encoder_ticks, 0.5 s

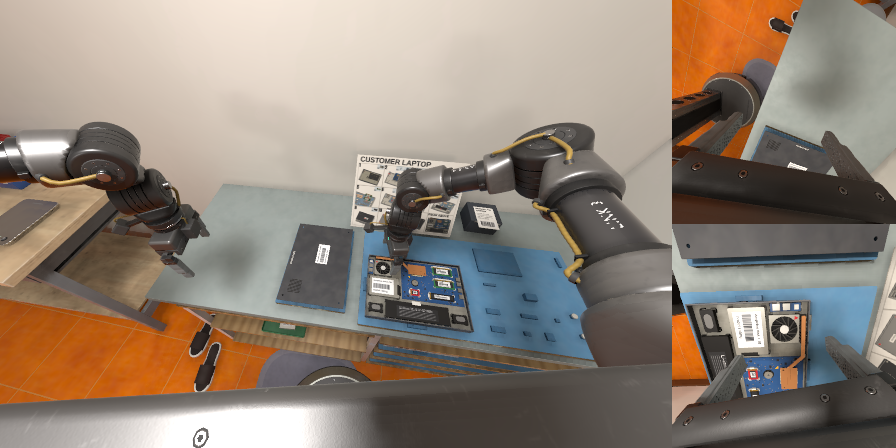R joints 88 23 -122 96 -57 -5 -108, 495 -202 948, 0 0 -100, 100 0 0, 110. L joints 106 50 -115 120 -74 3 68, 441 337 1102, 0 0 -100, 100 0 0, 110. Torso joints 902. Base. Camera 118 -5 1593, 63 -3 -78, -5 -100 0
3050,2308,656,3140,1396,1992,820,110,3252,2614,741,3412,1204,2080,2824,110,902,0,0,2048

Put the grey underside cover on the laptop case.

3051,2308,657,3142,1396,1991,822,110,3253,2617,741,3415,1204,2078,2825,110,902,1,0,1915
